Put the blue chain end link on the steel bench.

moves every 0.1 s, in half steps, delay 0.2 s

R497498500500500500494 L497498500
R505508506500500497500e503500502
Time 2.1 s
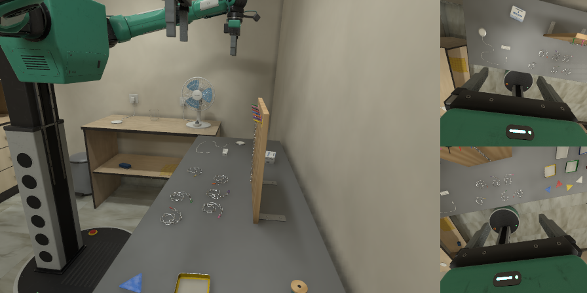C519 R473489423500600500490500401110e412473364 L514493541500600500489500401110e449444609

R521522515499500494489e508490506 Le505502493
R540540523500500493500e514482512
R556556532500500490488e519472518
R564564535498500489500e526482523
R567566537498500486488e534508528
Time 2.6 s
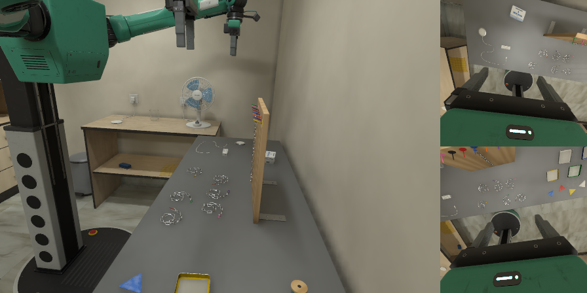C519 R479495426503600500490500401083e413471364 L514493541500600501489501401110e449444608

R569568538499500484500e539524535
R569574538500500486489
R569572538499502487500
R570568539498502486490
R567568537498500486500
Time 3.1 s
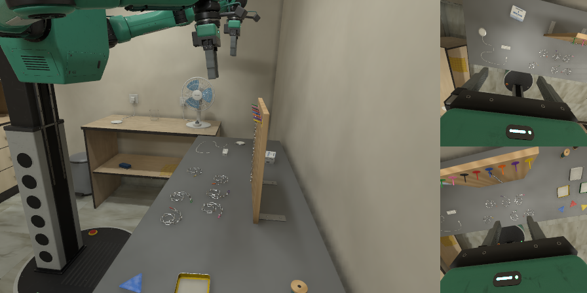C519 R496512434513599499490500401058e421473372 L514493541500600501489501401110e449444608

R562562533499500487496
R549550527501500488500
R532534520500500490500
R515518510
R505504503
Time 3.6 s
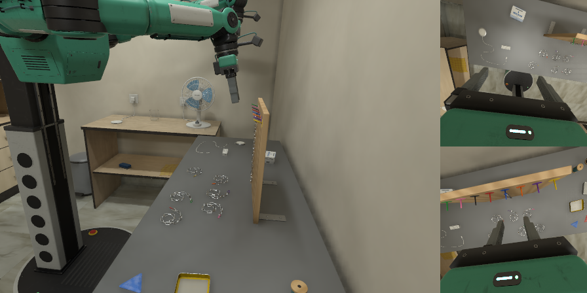C519 R514530444524597497489500401044e430480382 L515493541500600500489500401110e449444608

hold
R497498500
hold
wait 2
R496496499
hold
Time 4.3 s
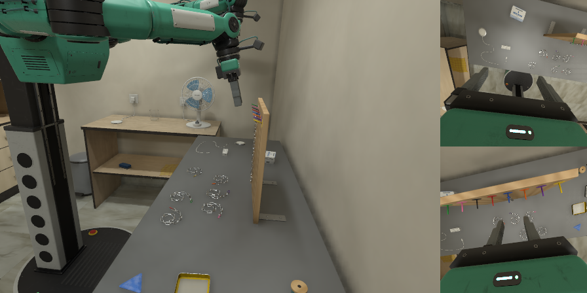C519 R516532445526597497489500401044e431482384 L514493541500600500489500401110e449444608

hold
hold
R514512500500500500489
R533526501500498500480
R539532500
R537528499
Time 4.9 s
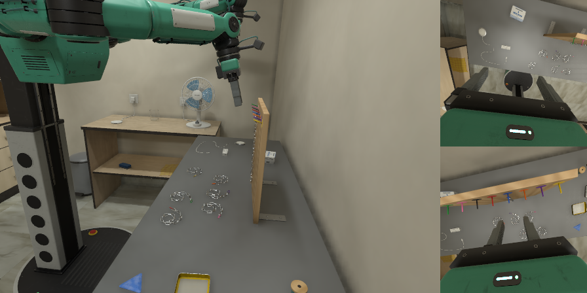C519 R517532445526597497489500401034e432482385 L514493541500600500489500401110e449444608

R531520497
R524514497
R518510498
R517508497501500498497
R510504500501500498497
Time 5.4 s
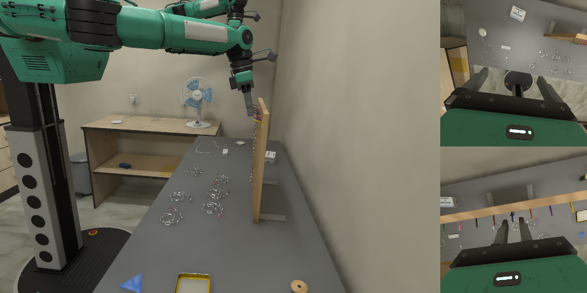C519 R526539444525597497490500401024e436485391 L515493541500600500489500401110e449444608

R503500500
hold
R497496498498500499479
hold
R497498500
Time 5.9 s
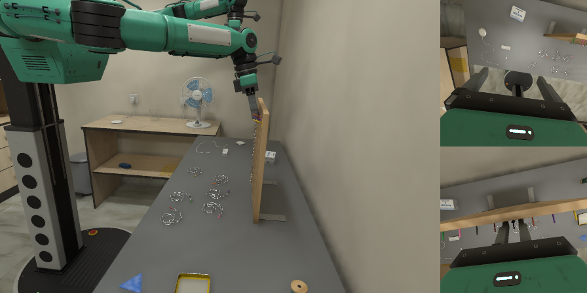C519 R529541444526597498490500401021e436486393 L515493541500600500489500401110e449444609

hold
hold
hold
R496496499
R493492500502500501500
R487488501
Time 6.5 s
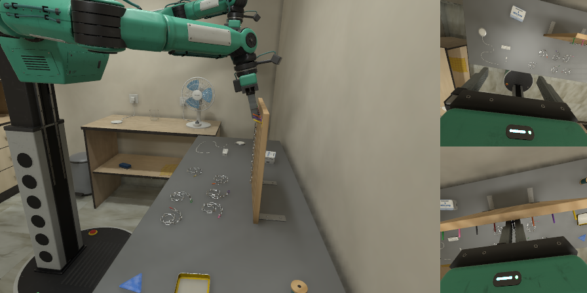C519 R529541444526596497490500401008e437485393 L514493541500600500489500401110e449444609

R479488502
R472488502
R467486502
R464484502
R469486503
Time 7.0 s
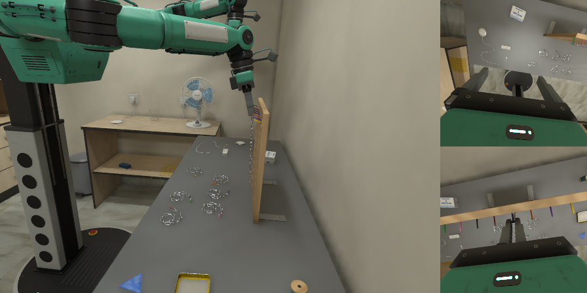C519 R525539445526597498490500401008e435485390 L514493541500600500489500401110e449444609

R477490501
R487494501
hold
R497498500
hold
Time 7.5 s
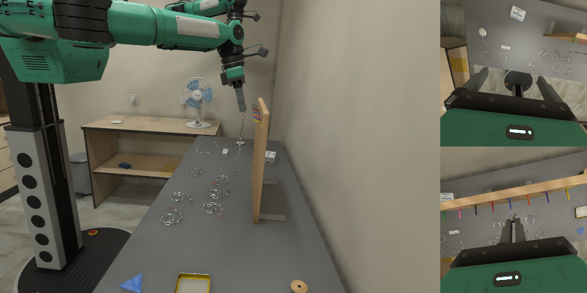C519 R519536445526597498490500401008e433484386 L514493541500600500489500401110e449444608

hold
hold
hold
hold
hold
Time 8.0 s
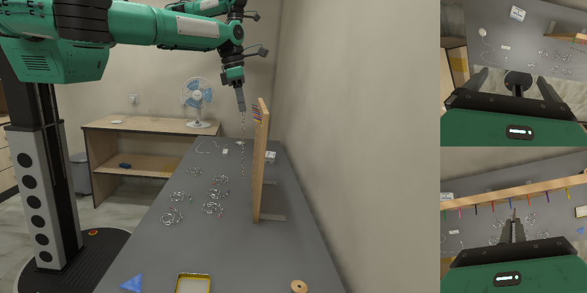C519 R519536445526597498490500401008e433484386 L514493541500600500489500401110e449444608

hold
hold
hold
hold
hold
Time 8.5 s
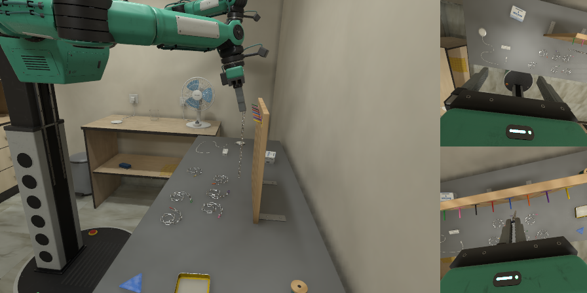C519 R519536445526597498490500401008e433484386 L514493541500600500489500401110e449444608

hold
hold
hold
hold
hold
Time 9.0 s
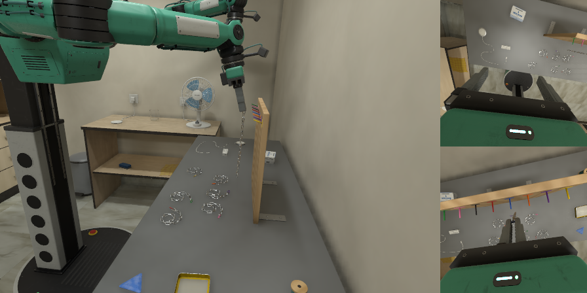C519 R519536445526597498490500401008e433484386 L514493541500600500489500401110e449444608

hold
hold
hold
hold
hold
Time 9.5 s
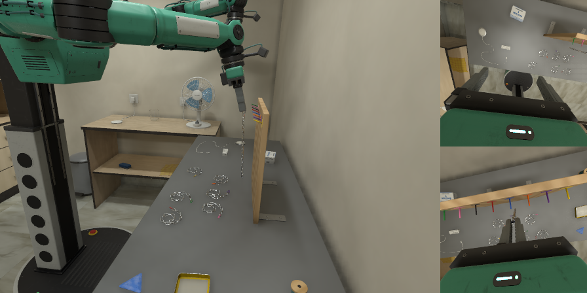C519 R519536445526597498490500401008e433484386 L514493541500600500489500401110e449444608

hold
hold
hold
hold
hold
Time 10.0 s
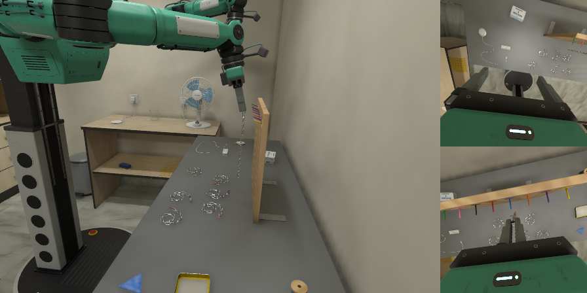C519 R519536445526597498490500401008e433484386 L514493541500600500489500401110e449444608

hold
R495500479500498497500
R492504455
R488506430499496494500
R486508415501496491500
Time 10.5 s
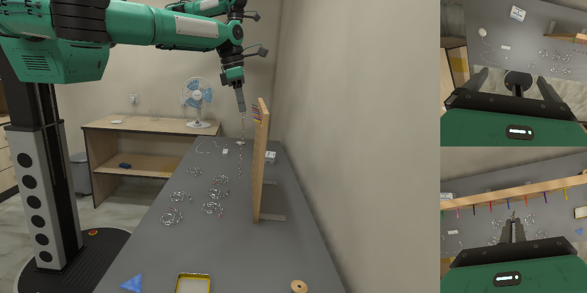C519 R519537442527596498491500400008e432484385 L515493541500600500489500401110e449444608

R485510402500496490500
R484512396500496490500
R484510396500496490500
R485510399500496490500
R485512399498496489500
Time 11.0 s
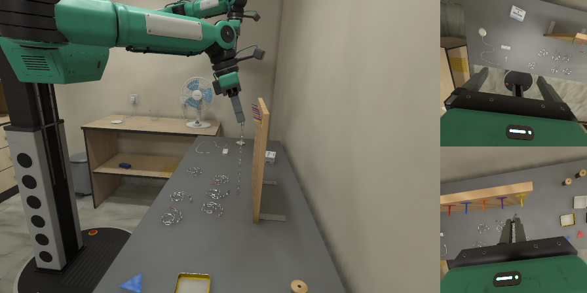C519 R516540418534594499494501400008e419485371 L514493541500600500489500401110e449444609

R485516399498494489500
R480528406498494489500
R478544416500496490500
R475564438500498493500
R471578461
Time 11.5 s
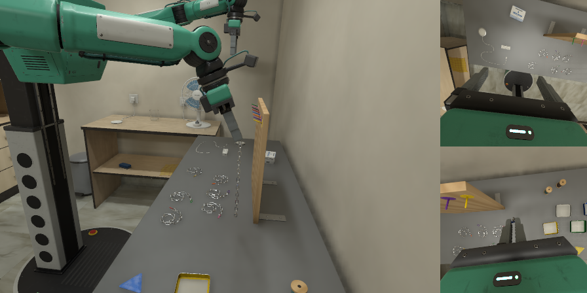C519 R512546392543590499499500400008e403487358 L514493541500600500489500401110e449444608

R471586482
R473588496
R473590501
R473590501
R472592502e501528508
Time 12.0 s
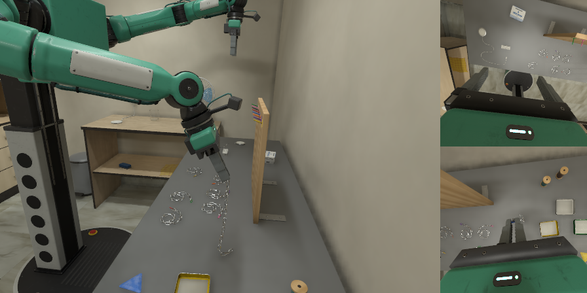C519 R506565384545589500499500400008e394494355 L514493541500600501489501401110e449444608

R472592502
R472588502
R469584503
R469568503
R468552500
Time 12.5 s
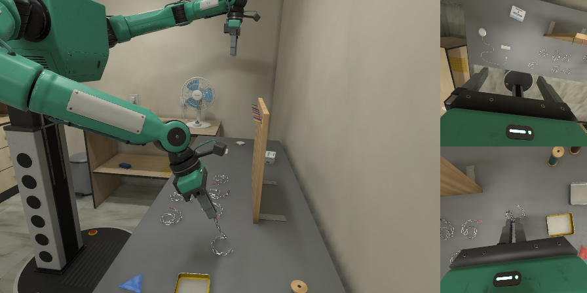C519 R499590384545589500499500400008e393502356 L514493541500600501489501401110e449444608

R467540502
R464536502
R462534503
R463530501
R467524502
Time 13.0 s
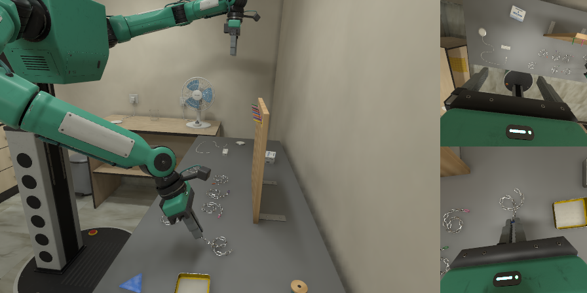C519 R490606384545589500499500400008e390508357 L514493541500600501489501401110e449444608

R474518502500498500500
R484510501
hold
R498498503
hold
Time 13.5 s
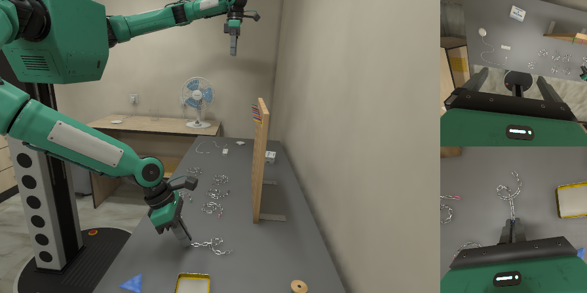C519 R484612384545589500500500400008e387510356 L514493541500600501489501401110e449444608

hold
hold
hold
R498496503
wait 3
R499498502500500500518
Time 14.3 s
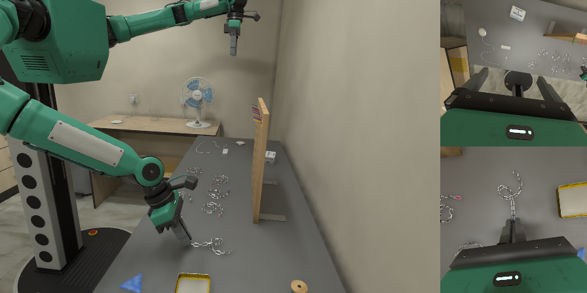C519 R484611385545589500500500400008e387510356 L514493541500600501489501401110e449444608

hold
hold
hold
hold
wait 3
R494486501500500500504
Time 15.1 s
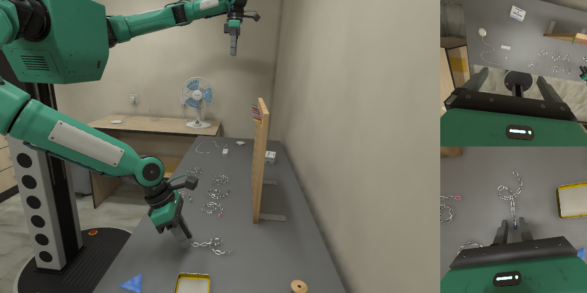C519 R484612385545589500500500400026e387510356 L514493541500600501489501401110e449444608

R490468500
R486442500498502499507
R482422502
R479412502500500500506
R476414503
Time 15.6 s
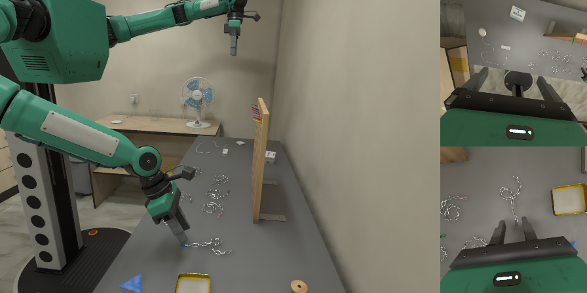C519 R482606384545589500500500400037e384506354 L514493541500600501489501401110e449444608

R482428502
R487450501
R493470503
R496486502
R498496503500500500503
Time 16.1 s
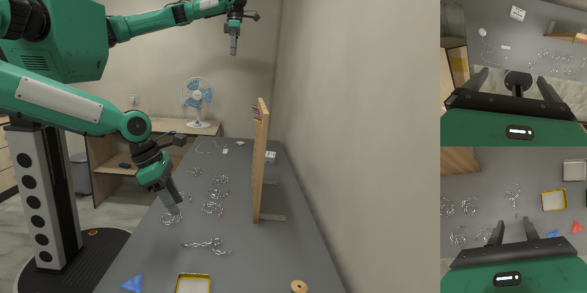C519 R478585384545589500500500400043e376497348 L514493541500600501489501401110e449444608

R499498502
hold
hold
hold
hold
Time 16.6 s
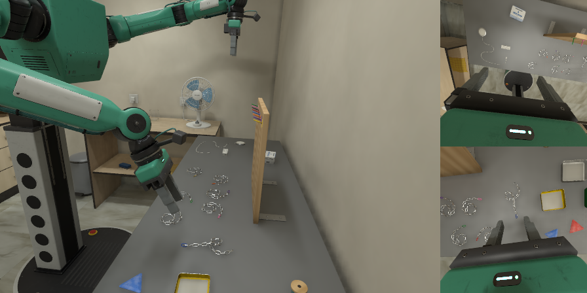C519 R477585384545589500500500400046e376496348 L514493541500600501489501401110e449444608

hold
hold
hold
hold
hold
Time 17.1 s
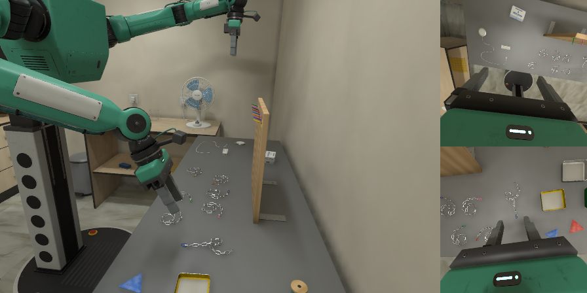C519 R477585384545589500500500400046e376496348 L514493541500600501489501401110e449444608

done
